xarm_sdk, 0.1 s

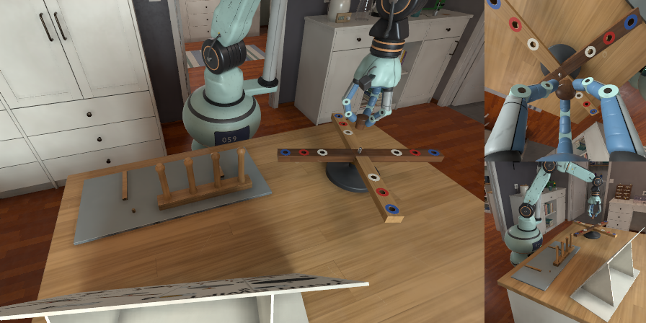R 450 213 193, -1 -1 -100, -100 -5 1, 26, tips 0 -20 146, 18 11 146, -19 11 146. Base. Camera 896 -249 515, -74 25 -63, 32 95 0
arm.set_servo_cartesian([450.4, 213.0, 193.0, 179.6, -0.4, -87.0])
arm.set_gripper_position(156)
arm.move_thumb(0.0, -19.9, 145.8)
arm.move_index(18.4, 10.9, 145.7)
arm.move_middle(-18.8, 10.8, 145.6)
base.move(0.0, 0.0, 0.0)

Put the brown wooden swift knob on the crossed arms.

arm.set_servo_cartesian([452.1, 233.9, 172.6, 180.0, 0.2, -83.1])
arm.set_gripper_position(67)
arm.move_thumb(0.0, 0.0, 135.8)
arm.move_index(-7.5, -4.1, 128.8)
arm.move_middle(6.1, -4.1, 129.7)
